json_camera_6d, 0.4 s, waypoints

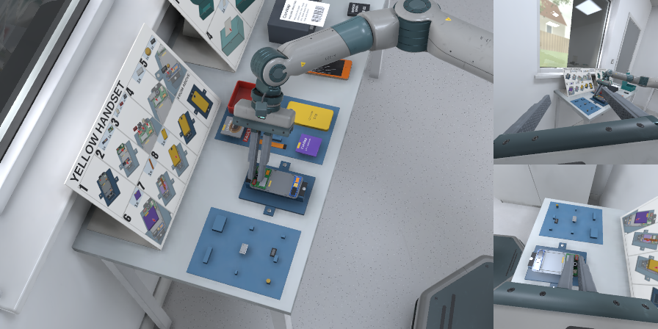R 23 22 1524, -11 88 46, -94 -24 23, 11. L 101 448 1025, -51 -70 51, 79 -62 -6, 128. Base. Camera 1407, -10 -47 -88
{"right": {"position": [0.023, 0.022, 1.524], "rotation": [-0.312, 0.404, -0.860, -0.944, -0.237, 0.231], "gripper": 0.011}, "left": {"position": [0.101, 0.448, 1.025], "rotation": [-0.356, -0.365, -0.860, 0.786, -0.616, -0.064], "gripper": 0.128}, "base": [0.000, 0.000, 0.000]}

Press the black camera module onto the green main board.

{"right": {"position": [0.023, 0.021, 1.523], "rotation": [-0.310, 0.410, -0.858, -0.944, -0.239, 0.227], "gripper": 0.026}, "left": {"position": [0.101, 0.447, 1.025], "rotation": [-0.355, -0.366, -0.860, 0.786, -0.615, -0.062], "gripper": 0.128}, "base": [0.000, 0.000, 0.000]}
